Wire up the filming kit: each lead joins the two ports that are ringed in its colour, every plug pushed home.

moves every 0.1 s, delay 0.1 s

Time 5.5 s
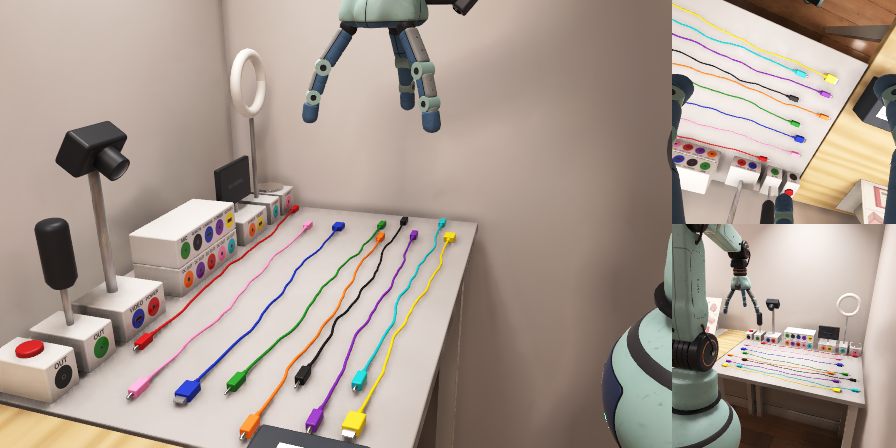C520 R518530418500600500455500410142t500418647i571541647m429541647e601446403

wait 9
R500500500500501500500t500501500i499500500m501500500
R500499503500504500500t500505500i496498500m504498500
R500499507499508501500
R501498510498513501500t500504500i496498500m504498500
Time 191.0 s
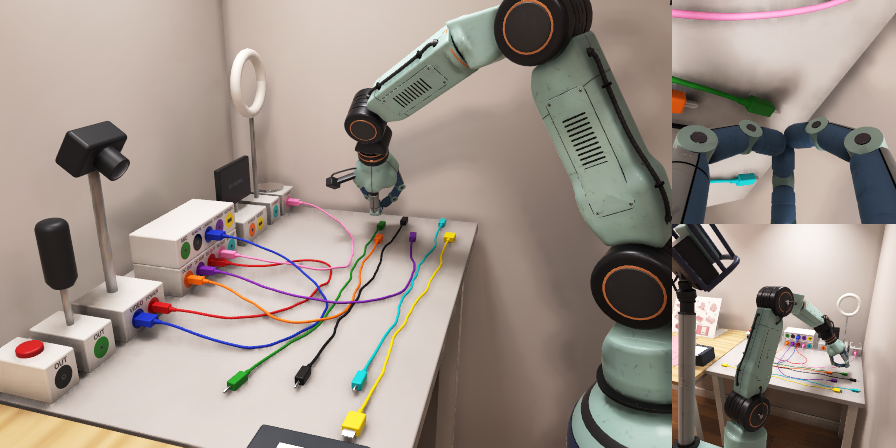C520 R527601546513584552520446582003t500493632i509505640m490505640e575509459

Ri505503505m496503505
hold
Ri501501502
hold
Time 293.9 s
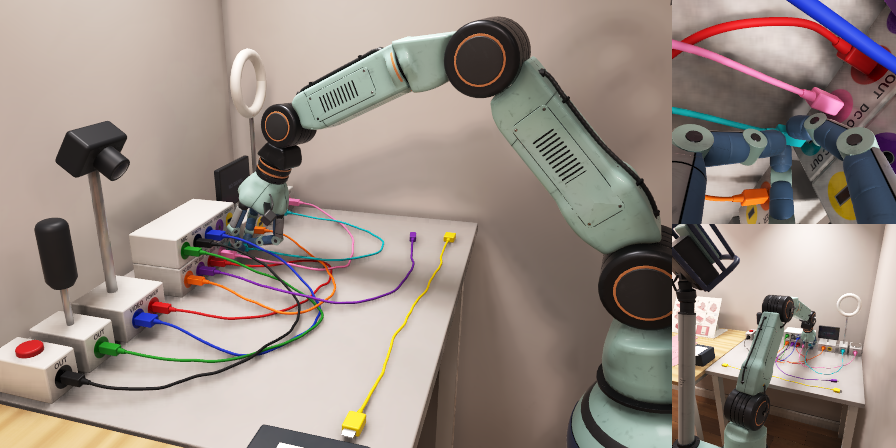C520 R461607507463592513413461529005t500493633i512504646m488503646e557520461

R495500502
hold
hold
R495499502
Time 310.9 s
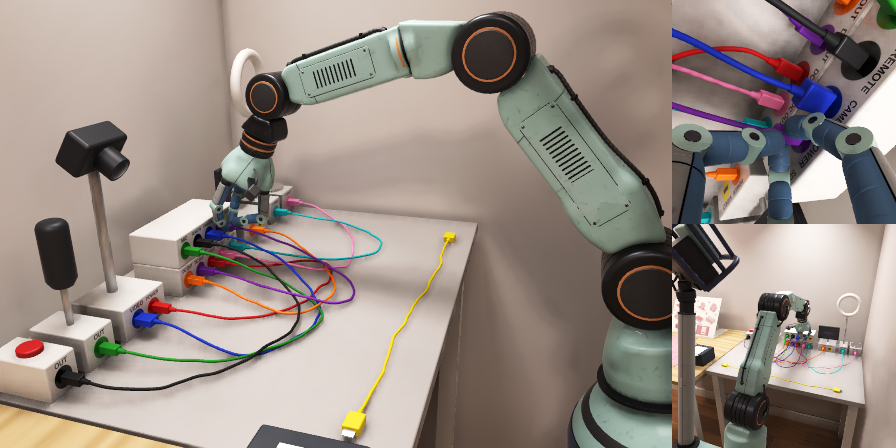C520 R456593498462592512413460527006t500492634i512502646m488502646e558518458

hold
hold
R499501501
R502502500
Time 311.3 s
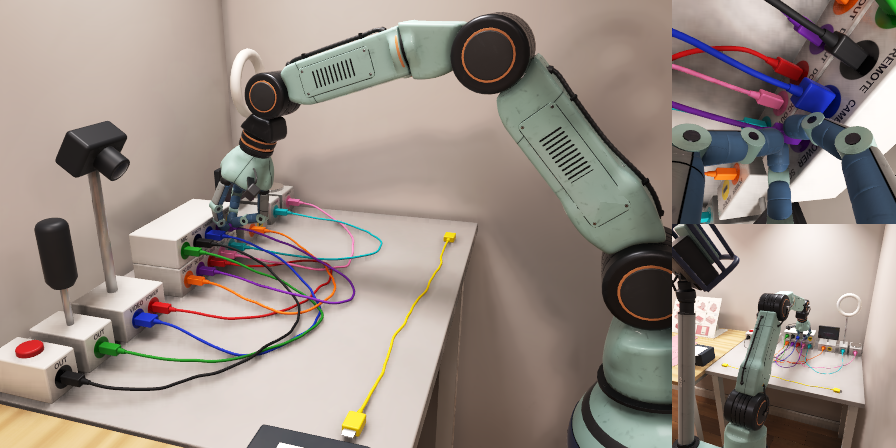C520 R456593498462592512413460527006t500491634i512502646m488501645e558518458

R503501499
hold
hold
Rt500499500i501501499m498502499
Rt500499500i510506499m490506499
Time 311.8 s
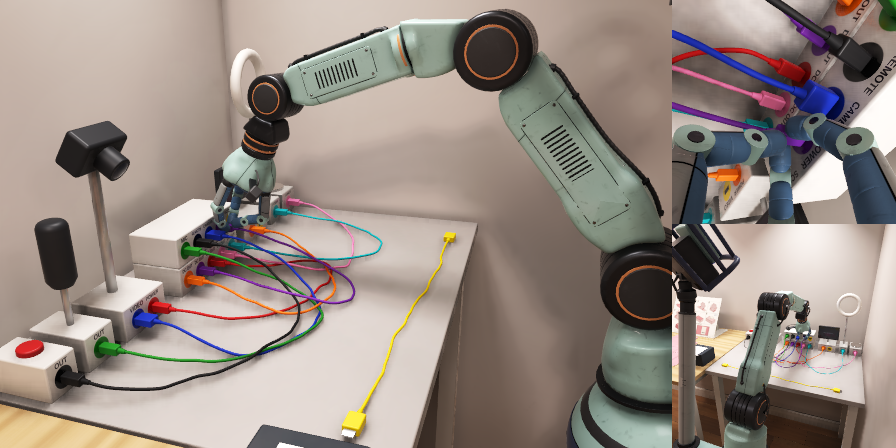C520 R456594498461591512413459527005t500493634i512503646m488503646e559517457

Rt500499500
Ri510505499m490505499
Rt500501500i501502501m500502501
Ri495500503m504500502
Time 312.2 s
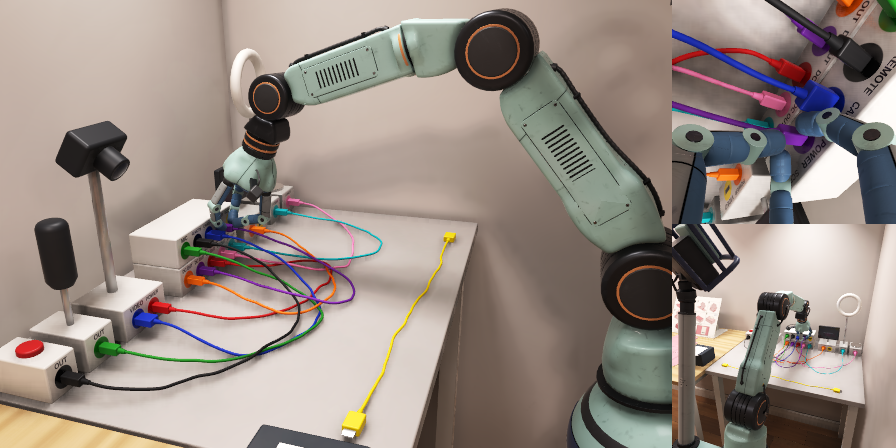C520 R457593498461591513413459527018t500492634i520508644m479508644e560517457

Ri488497501m506498502
Ri489497501
Ri497499500m503499500
Ri503501500m502500500
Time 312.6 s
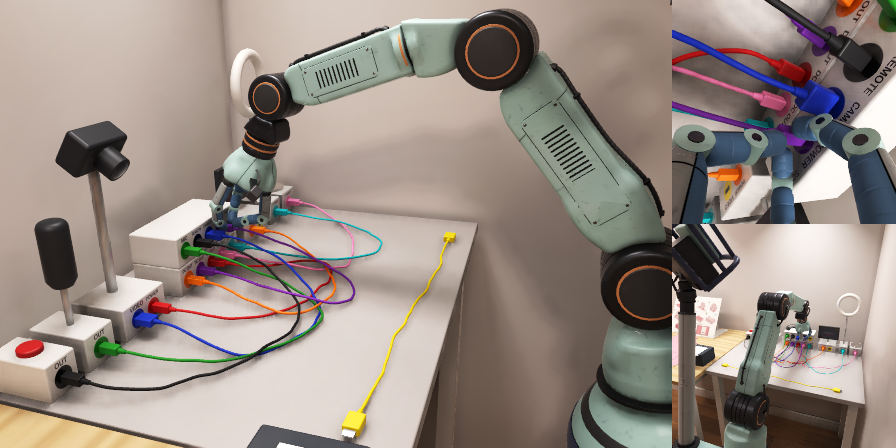C520 R457593498461591512413459527011t500493634i512507647m483508647e560517457

Ri506502499
Ri506502499
R501499500i502501500
R505493499i499500500
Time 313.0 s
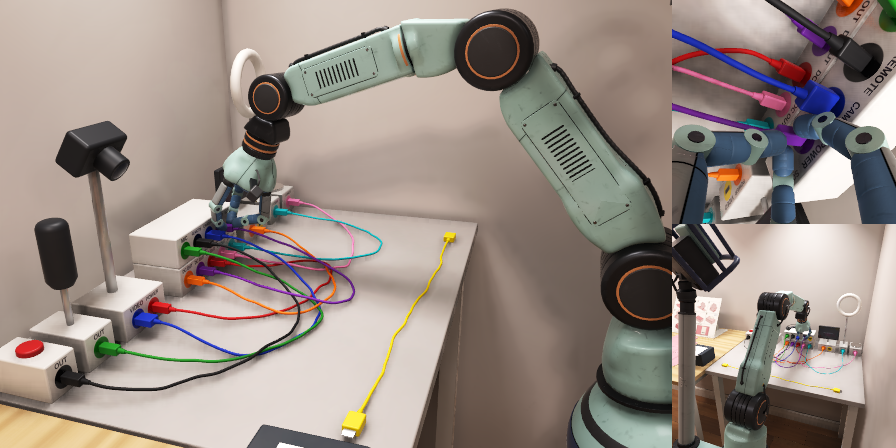C520 R457593498461591512413459527012t500493634i516509646m485508647e559517457

R509487497m500501500
R512484496
R511485496
R507491498
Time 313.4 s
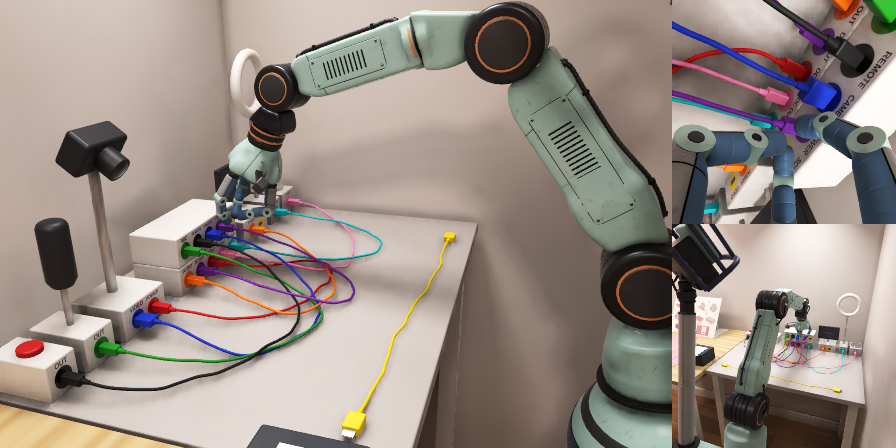C520 R460589497461591513413459527012t500493634i516509646m485508647e563514456

hold
R500500500
hold
R501499499500499500500t500487504i489494488m511494488
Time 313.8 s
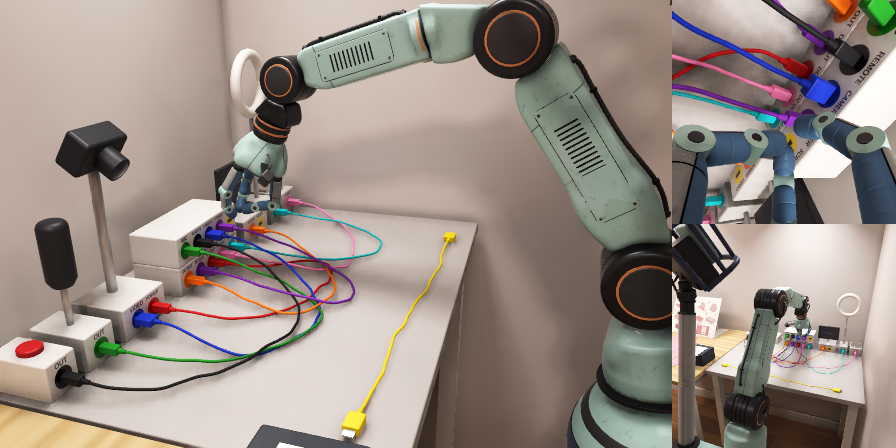C520 R462587496461591512413459527012t500493634i516509646m485509647e565513455

R504499492500496500500t500471503i488493486m512493486
R507499484500493501500
R512498473500489501500t500485499i496498495
R516498466500486501500
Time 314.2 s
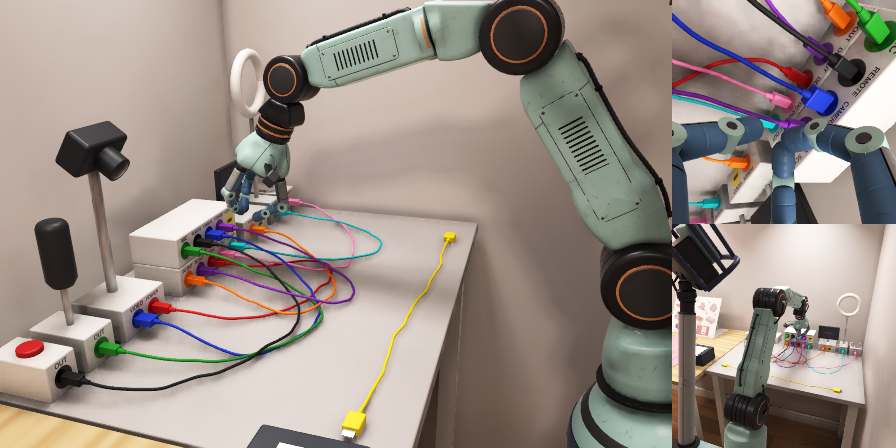C520 R463586493460591510412458522013t500470637i506502635m494502635e567511454

R518498462500484501500t500500497
R517499462500484501500t500504496
R517500463499484501500t500505497
R517500463499483501500
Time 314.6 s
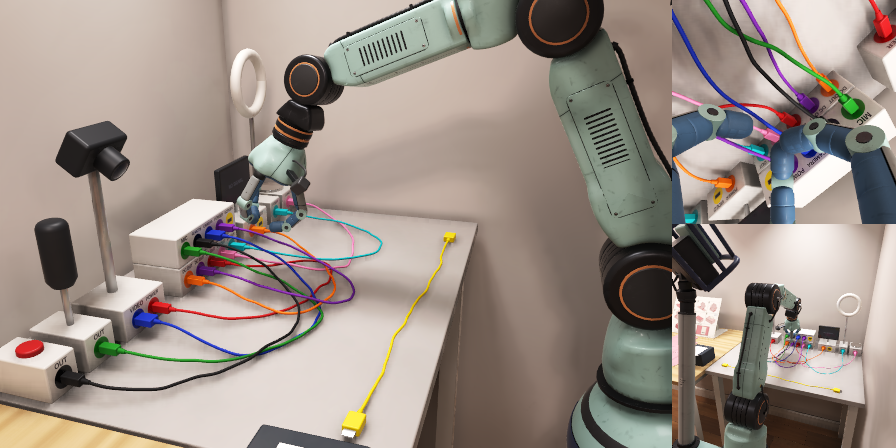C520 R470585477456590502410456502015t500467634i506502634m494502634e577506449

R517500463499483501500
R517500462499484501500t500501500
R517500462499484501500i498500499m502500498
R517500462499484501500t500499501
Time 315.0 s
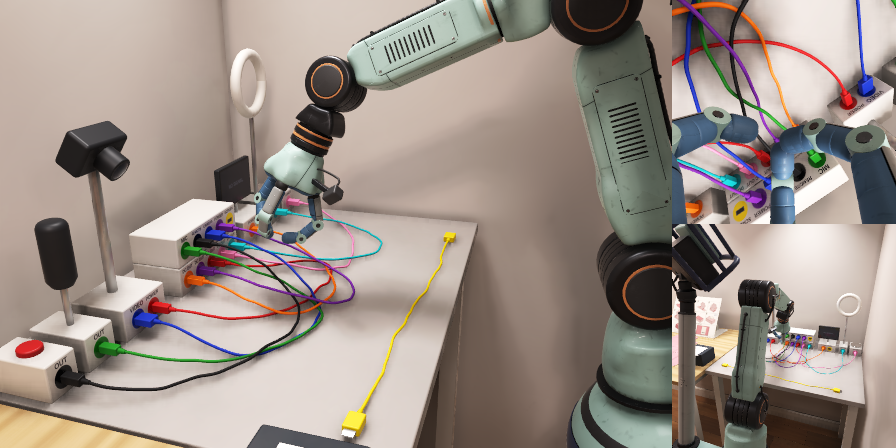C520 R478585460456589490413455481012t500471633i506502634m494502634e586502445

R517501463499484501500t500502499i491496492m510496492
R517503463499483501500t500500499i498500499m502500499
R516505464499484501500m502500499
R516507464498484501500
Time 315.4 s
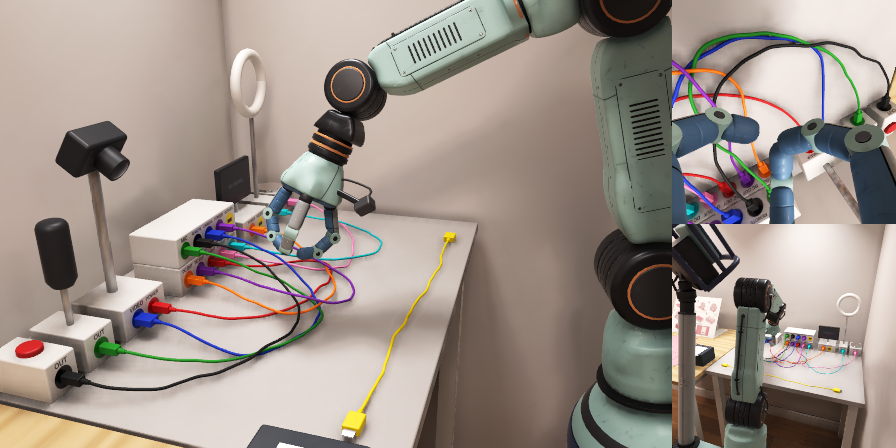C520 R485586444457588479421453461011t500472632i506500632m494501633e593500444

R516509464498484501500t500500501
R516510464498483501500i499501499m502500499
R516510463499483501500
R516509463499484501500t500499500i494498495m506498495
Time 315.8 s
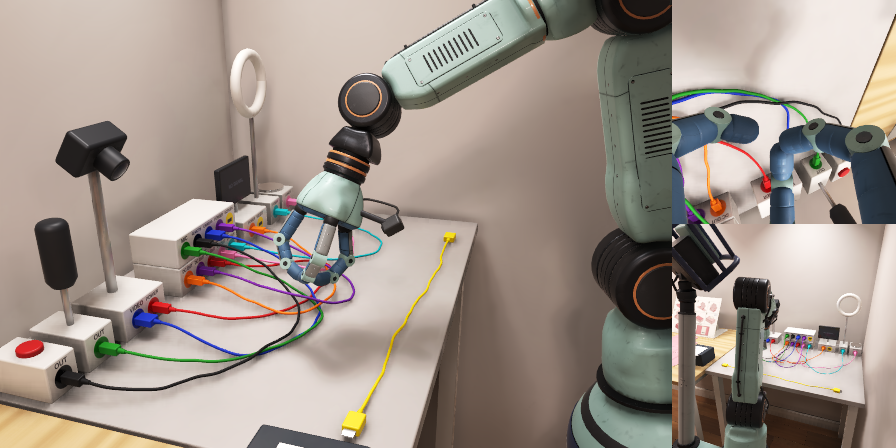C520 R493590428462587468434450444012t500471633i506502634m493502634e596500444

R516509463498484501500t500509496i483492485m517492484
R516510464498484501500t500518490i476487473m524487472
R516511464498484500500t500520488i475488469m526488468
R515512464498484500500t500498505i501506503m500506503
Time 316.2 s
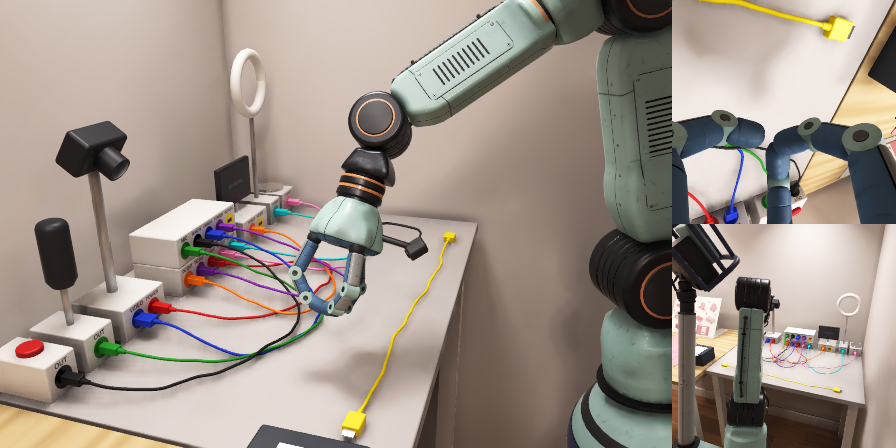C520 R500594411469586458450448430007t500480629i505496630m495496630e596500444

R515514465498483501500t500502505m499508504
R515514466498484501500t500503504i502508503
R511510474498488500500t500506501
R508507483499492500500t500506500i500501500
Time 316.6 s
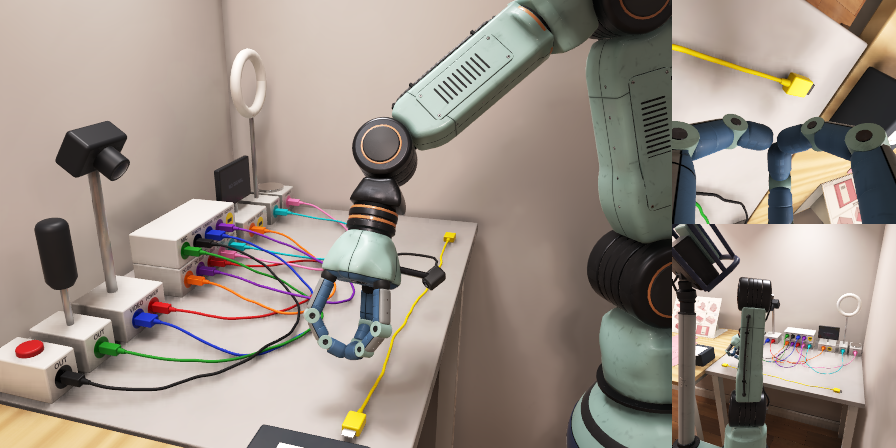C520 R507599396479584450469446422004t500483632i507501633m493501633e592501444

R504504492t500505500
Rt500505500i499500500
R500500500t500505500
Rt500505500i498500500
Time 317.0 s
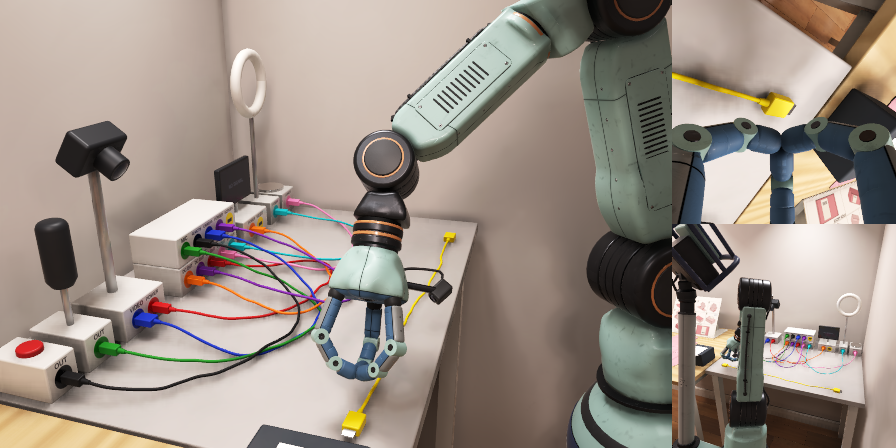C520 R509601391483584449474446420001t500490633i508502633m493502633e590501444

Rt500505500i496498503m503498503
Rt500504499i508505507m491505507
Ri509506508m491505508
Ri511506508m489506508
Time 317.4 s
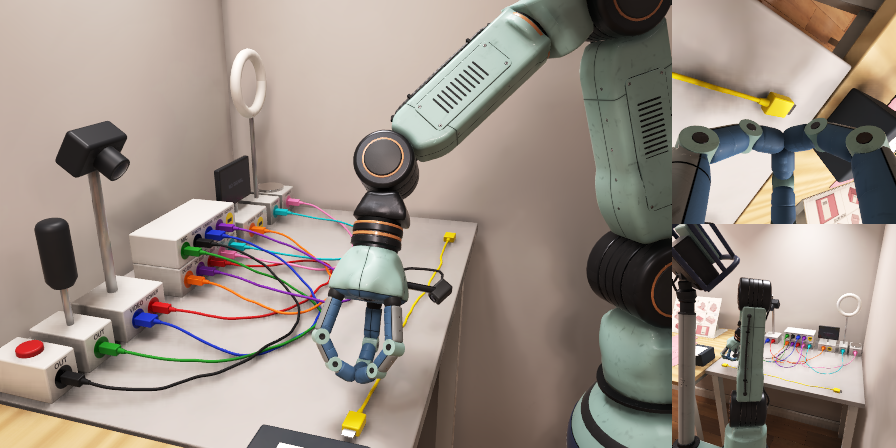C520 R509601391483584448474446420001t500492635i508504637m492504637e590501444

Ri507505506m493505506
Ri505503504m495503504
hold
Ri501501501m499501501
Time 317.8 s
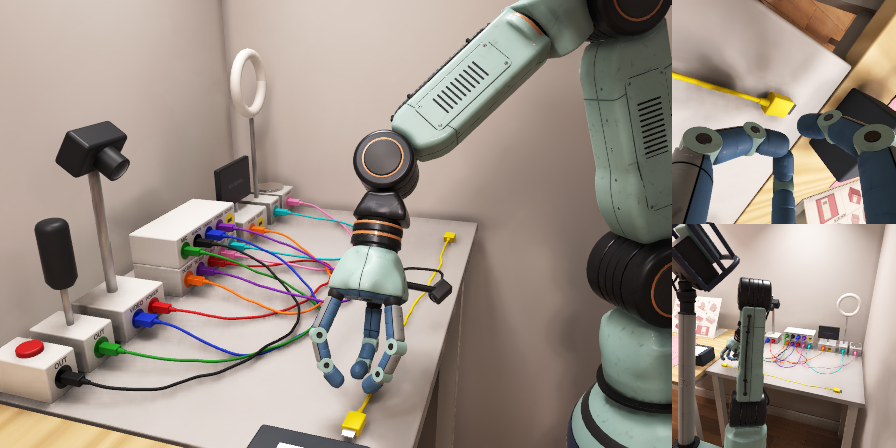C520 R509601391483584448474446420016t500496632i519510645m481510646e590501444

hold
hold
hold
hold
R501506499
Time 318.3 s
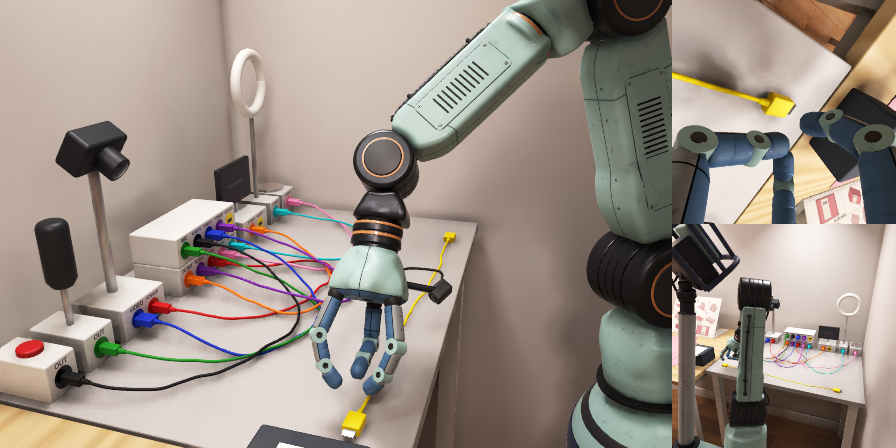C520 R509601391483584448474446420018t500496632i520511646m480511647e590501444

R501514497500502500500
R501521496500503500500
R501524496
R500518497500501500500
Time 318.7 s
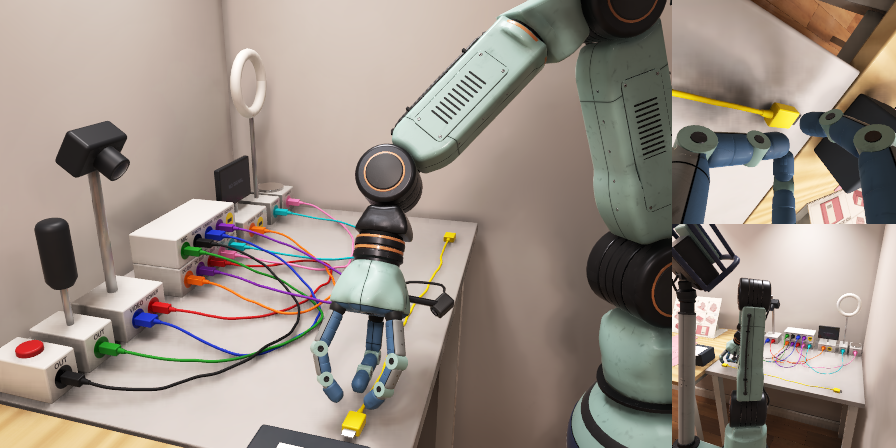C520 R510607390482584449472446421018t500496632i520511646m480511647e587502443

R499510497
hold
R500501499
hold
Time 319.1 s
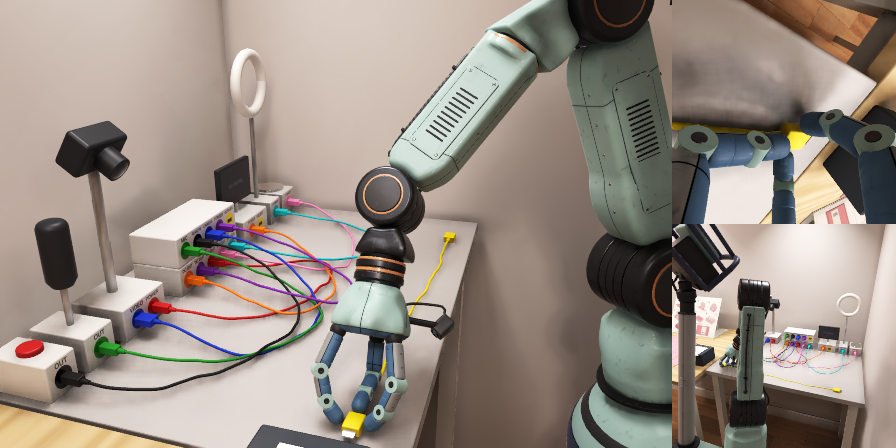C520 R509612389481584449472446421017t500496632i520511646m480511647e584503442

hold
Ri491495500m508496500
Ri485492496m515492496
Ri485491495m516491495
Ri482490492m518490492
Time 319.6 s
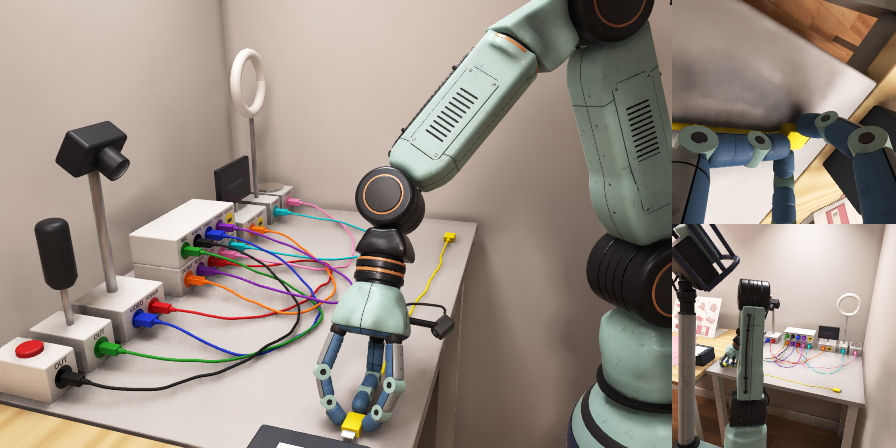C520 R509612389481584449472446421012t500496632i517509647m484509647e584503442

Ri483492492m518491491
hold
Ri483493492m518493491
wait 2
R501495501500504499500
R501488503500509499500
R500481505501514500500
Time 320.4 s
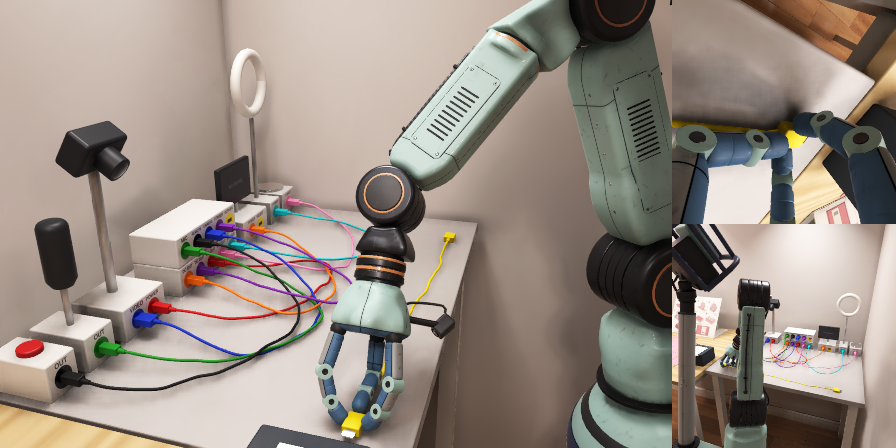C520 R509611389481584449470446422011t500494633i516507647m485506647e585502442

R497478507501518500500
R490481509501519500500
R484486511501519500500
R480489512501520500500
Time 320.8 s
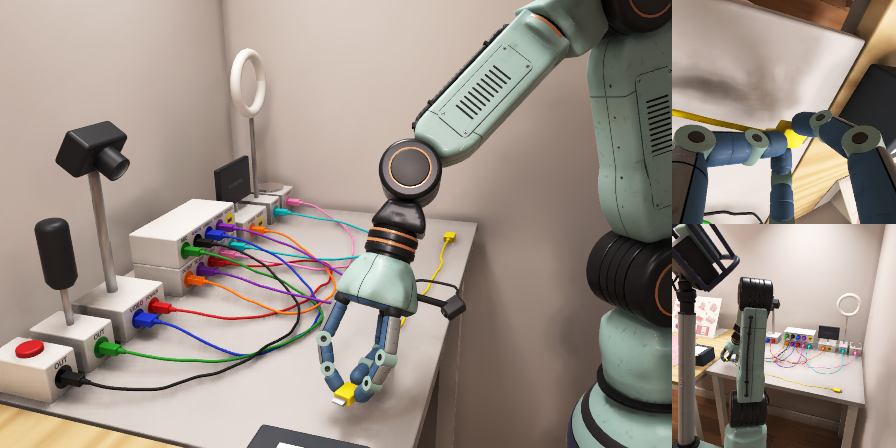C520 R508603392470585456451447431011t500494633i516506647m485506647e594500445

R479490512500520499500
R478491512500519499500
R478491513501520499500
R478491512501520500500
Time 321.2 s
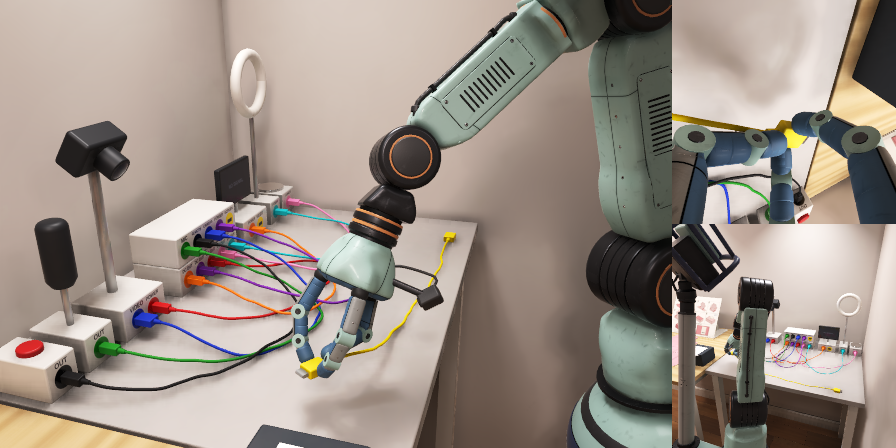C520 R498598398459585467433448447011t500494633i516506647m485506647e594500445

R478490512501520500500
R478490512500520499500
R478491513500520499500
R478491513501520500500
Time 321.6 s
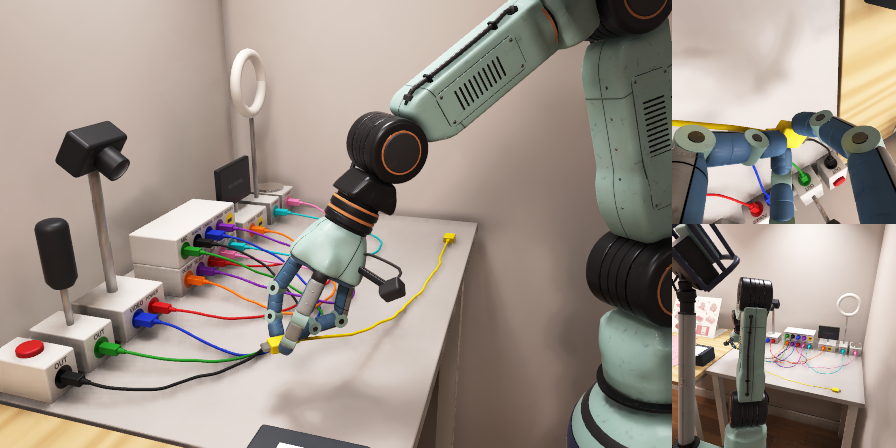C520 R488594403453586481420449469011t500494633i516506647m485506647e590501444

R478490512501520500500
R478490512500520500500
R480491515500519499500
R485491526500517499500
